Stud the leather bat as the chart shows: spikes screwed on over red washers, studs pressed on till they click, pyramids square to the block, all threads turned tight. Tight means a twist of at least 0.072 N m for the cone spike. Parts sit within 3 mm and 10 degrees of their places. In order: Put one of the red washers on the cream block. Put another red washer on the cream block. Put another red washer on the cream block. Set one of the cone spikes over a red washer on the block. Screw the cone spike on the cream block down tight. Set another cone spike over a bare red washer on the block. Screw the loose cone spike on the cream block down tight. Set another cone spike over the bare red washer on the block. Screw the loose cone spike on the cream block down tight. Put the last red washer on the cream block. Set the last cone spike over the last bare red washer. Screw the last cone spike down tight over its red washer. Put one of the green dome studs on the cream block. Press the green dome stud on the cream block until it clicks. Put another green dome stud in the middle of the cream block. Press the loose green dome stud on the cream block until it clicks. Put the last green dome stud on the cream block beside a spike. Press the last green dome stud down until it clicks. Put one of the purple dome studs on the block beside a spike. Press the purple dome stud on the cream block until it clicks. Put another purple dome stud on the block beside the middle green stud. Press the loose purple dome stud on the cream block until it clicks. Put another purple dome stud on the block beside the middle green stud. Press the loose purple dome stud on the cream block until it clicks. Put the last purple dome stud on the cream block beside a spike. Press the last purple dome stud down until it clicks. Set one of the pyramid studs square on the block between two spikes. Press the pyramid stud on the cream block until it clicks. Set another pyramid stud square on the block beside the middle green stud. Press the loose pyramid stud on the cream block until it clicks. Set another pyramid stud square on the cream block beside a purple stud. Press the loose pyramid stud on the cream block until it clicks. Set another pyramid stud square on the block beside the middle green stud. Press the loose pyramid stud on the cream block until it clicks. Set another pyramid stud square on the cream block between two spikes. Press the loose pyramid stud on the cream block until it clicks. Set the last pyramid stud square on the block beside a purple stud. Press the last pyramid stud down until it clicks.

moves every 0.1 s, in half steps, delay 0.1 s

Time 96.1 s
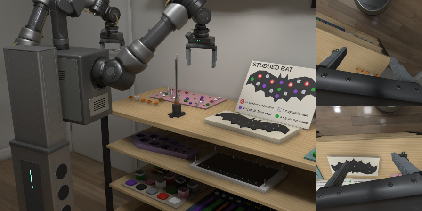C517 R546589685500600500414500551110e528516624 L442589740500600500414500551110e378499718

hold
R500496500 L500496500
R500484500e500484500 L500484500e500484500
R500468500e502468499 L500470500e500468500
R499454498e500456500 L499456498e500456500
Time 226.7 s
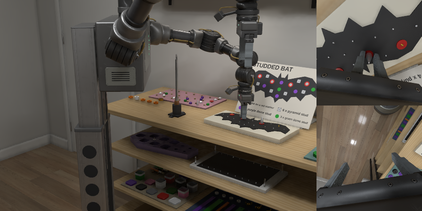C517 R566561555500600500506500600110e504488543 L603662717500600500501500600022e564571758

hold
hold
L500500500500508500500
L500500500500544500500
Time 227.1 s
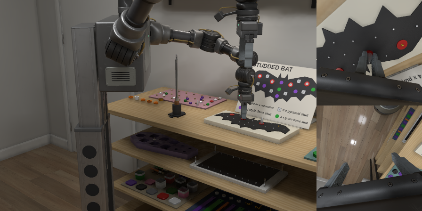C517 R566561555500600500506500600110e504488543 L603662717500600500501500600013e564571758

L500500500500582500500e504480495
L500500500500600500500
L500500500500606500500
L500500500500606500500e505476494
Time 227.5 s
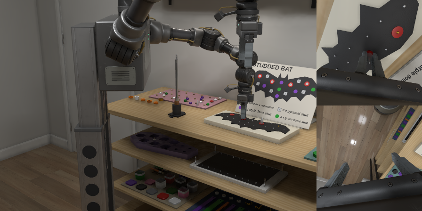C517 R566561555500600500506500600110e504488543 L603662717500600500564500577013e565567757

L499500502500606500500
L500500503500604500500
L500500503500604500500
L502500501500606500500e506470487
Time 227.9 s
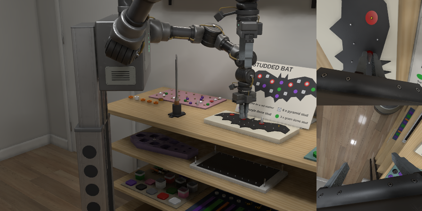C517 R566561555500600500506500600110e504488543 L603662717500600500600500509013e566563756

L502500501500606500500
L502500501501606498500
L502500501501606498500
L502500501500606500500e504490493
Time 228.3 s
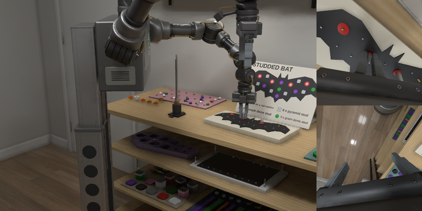C517 R566561555500600500506500600110e504488543 L603662717500600500577500437013e567557753

L502500501500606500500
L502500501500606500500e501496496
L502500501501604498500e502504501
L502500501498606499500
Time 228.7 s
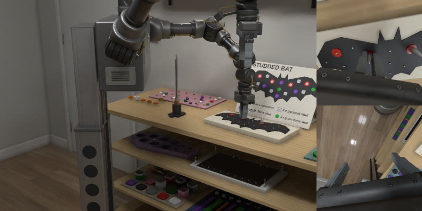C517 R566561555500600500506500600110e504488543 L603662717500600500511500401013e568556752

L502500501500606500500e502502501
Re501496498 L502500501500606500500
L502500501500606500500e500502500
L502500501500606500500e499504502
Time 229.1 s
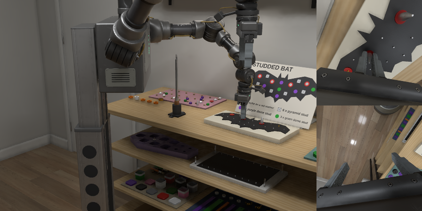C517 R566561555500600500506500600110e504488543 L603662717499600500445500416013e568556752

L500500500498604499500
L502500501498606499500e502496501
L502500501500606500500e500510503
L502500501500606500500
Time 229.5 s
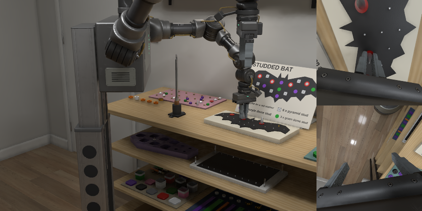C517 R566561555500600500506500600110e504488543 L603662717500600500401500488013e568556752

L502500501500606500500e501500498
L500500500500606500500
L500500500500600500510
L500500500500564500508
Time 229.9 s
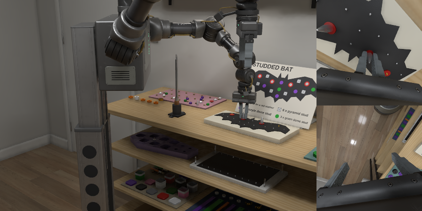C517 R566561555500600500506500600110e504488543 L603662717500600500415500552013e568554751

hold
hold
hold
hold
L500486500
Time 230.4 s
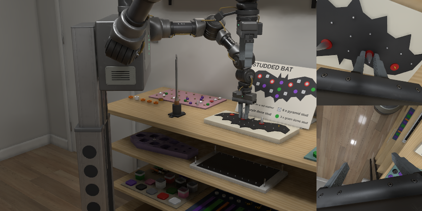C517 R566561555500600500506500600110e504488543 L603662717500600500426500567021e568554750

L499468502
L495448506500498500500
L487438518500492500500
L473446548500482500500
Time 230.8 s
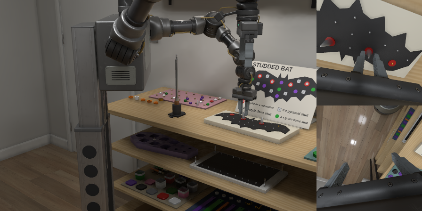C517 R566561555500600500506500600110e504488543 L602655718500600500425500566021e567546755

L458466574500472500500
L449486591499466502500
L447496594499464502500e453506602
L447500594500464500500e447518599
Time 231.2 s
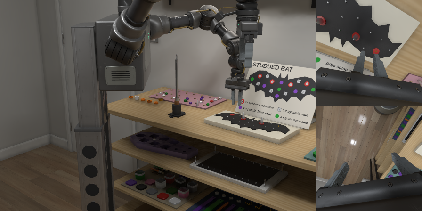C517 R566561555500600500506500600110e504488543 L593648734500600500413500549021e559543774

L445500592500464500500e440518599
L446498591500466500500
L447500594502464501500e432518584
L445502595502464501500e423520584
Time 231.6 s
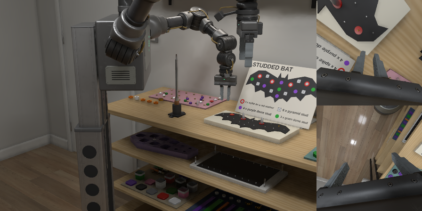C517 R566561555500600500506500600110e504488543 L582648754501600500403501525021e545547794

L445500595499464502500e420516576
L447498594500464500500
L445502592502464501500
L446500591500464500500
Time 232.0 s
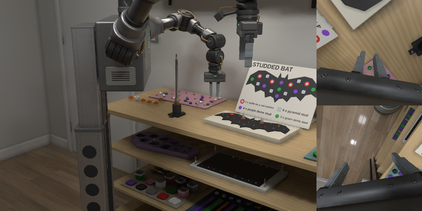C517 R566561555500600500506500600110e504488543 L569648776500600500400500495021e527549809

L447500594500464500500
L447500594500464500500
L447500594502464501500
L445500595502464501500
